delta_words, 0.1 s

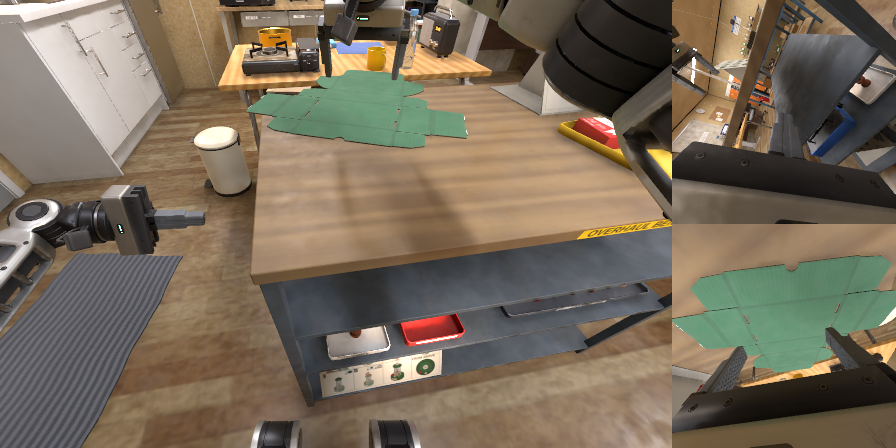R 47 143 531, 6 88 47, -99 0 13, 110. L -249 328 334, 95 19 26, -13 96 -25, 0. Base. Head 0 46. Camera 1100, 0 72 70, 100 0 0

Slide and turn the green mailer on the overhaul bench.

R right 0 L right 33 down 9 away 45 tipnear 4 cw 4 tipright 8 open 1
